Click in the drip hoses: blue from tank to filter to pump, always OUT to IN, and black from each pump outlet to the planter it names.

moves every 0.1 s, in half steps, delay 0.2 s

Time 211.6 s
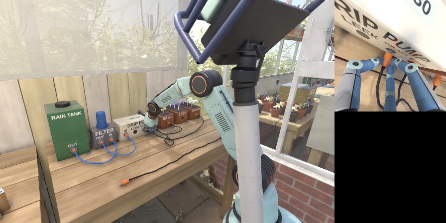C518 R473621506475583550579487561007t500475645i507502647m498502645e542528419

hold
R492500509498500504500t500534479
R491500514495500507500
R492504515492500509500
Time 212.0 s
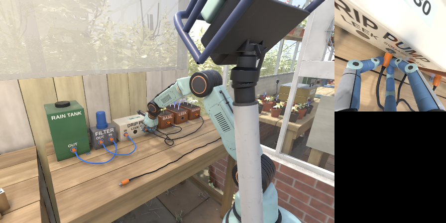C518 R473621506475583549578488561007t500476645i507502647m498502645e542528419

R492502515491502514500
R490504516489502518500
R490504519486500520500
R492504521486500523500
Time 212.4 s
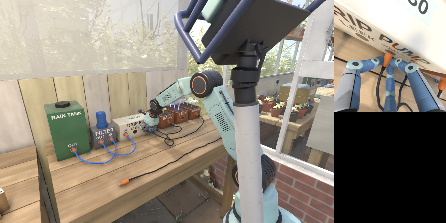C518 R472621507469584544579498561006t500476645i506502647m498502645e542529421

R490504519486502523500
R490502519492502515500
R489502518
hold
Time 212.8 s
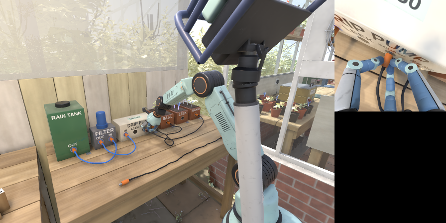C518 R472622508456583534578517561006t500476645i506502647m498502645e544530424

hold
R497500508
R500498503
R503498500
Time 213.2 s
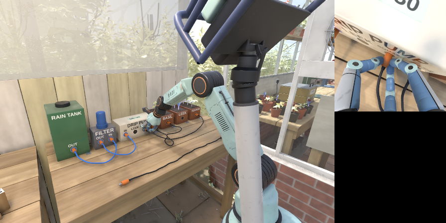C518 R472622508455583534578517561006t500476645i506502647m497502645e544530424

R505498496
hold
hold
Rt500517492i469484473m525485477
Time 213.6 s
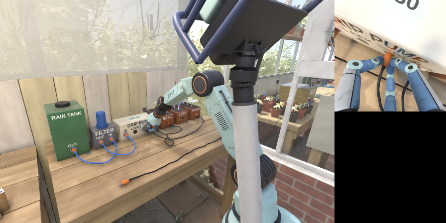C518 R472622508455582535578517560006t500476645i507502647m498502645e545529423

Rt500481499i500502499m495502501
Rt500479498
Rt500480498m496503502
Rt500494501
Rt500506503
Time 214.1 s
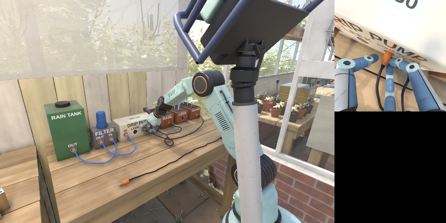C518 R472622508455582535578517560021t500459644i508503647m494503646e545529423

Rt500509503
Rt500507502
hold
hold
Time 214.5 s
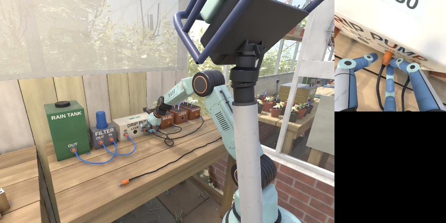C518 R472622508455582534578517560021t500462646i507504647m492504647e545529423

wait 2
R513484497
R529466493
R551448482502496496500
R571440475505490488500
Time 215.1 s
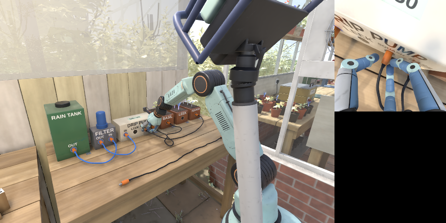C518 R473620508455582534578517560019t500464647i507504647m492504647e546528422

R594454476509482476500
R611474487513474467500
R621490495514468458500
R619498499514464453500
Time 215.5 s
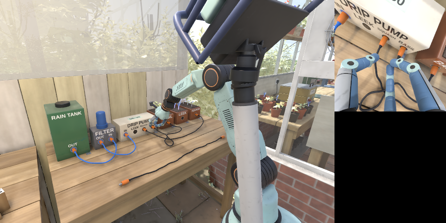C518 R488609503460585535574508566019t500464647i507504647m492504647e555520413

R615502500513460451500
R608504501510460451500
R606504502509460450500
R600506502505460451500
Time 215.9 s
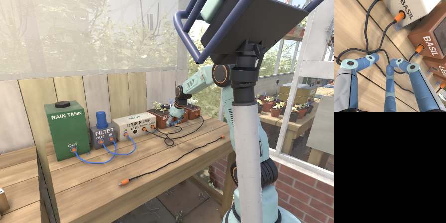C518 R517608503481591536547476585019t500464647i507504647m492504647e562515406

R599504503502458451500
R600504502500458449500
R600504502499460450500
R600506502495460451500
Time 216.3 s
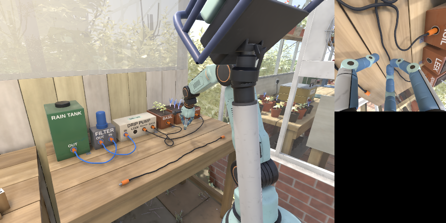C518 R537609503499593537513464592019t500464647i507504647m492504647e563514405

R606506502492460451500
R615506503490460450500
R617508503489462451500
R620514503486466454500
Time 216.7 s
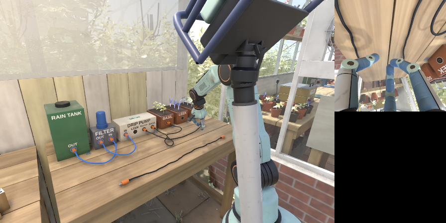C518 R560610504520591537471469591019t500464647i507504647m492504647e565514404

R610528501487472461500
R589540501489478470500
R552546502494488481500
R520548501498496491500
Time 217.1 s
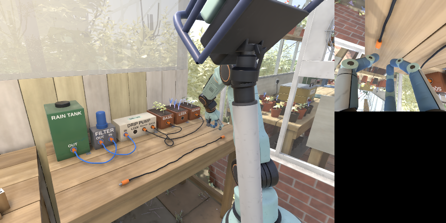C518 R586613504539585537442491581019t500464647i507504647m492504647e566514406

R503536500
R500522500
R500510500
R500504500
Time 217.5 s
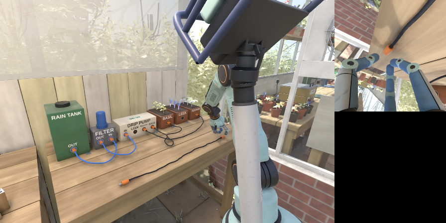C518 R593622504544582537437498578019t500464647i507504647m492504647e566516412

hold
hold
R499510498
R499520498
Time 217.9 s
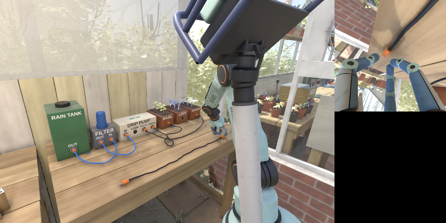C518 R593623504544582537437498578019t500464647i507504647m492504647e566516413

R499526498
R500526500
R500522500
R500516500
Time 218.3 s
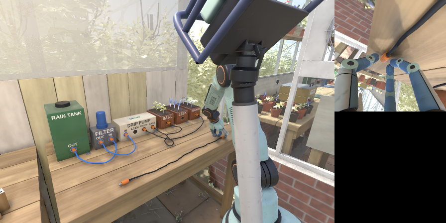C518 R592628504544582537438498578019t500464647i507504647m492504647e566517415

R500508500
Ri502501502
Rt500501499i503501502m501500499
Ri505501503
Rt500505500i498498501m505498499
Rt500504501
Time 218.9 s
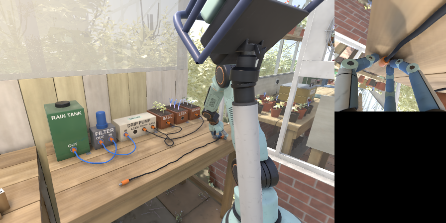C518 R592630504544582537437498578018t500465646i505504646m491504647e566518417

hold
Rt500505500
Rt500506500
hold
Rt500506500
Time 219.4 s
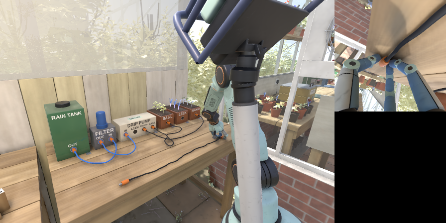C518 R592630504544582537438499578015t500468647i504503647m492503648e566518417

Rt500506499
Rt500502499i498499499
Rt500516494i482489487m522489485
Rt500529485i468481468m537481466
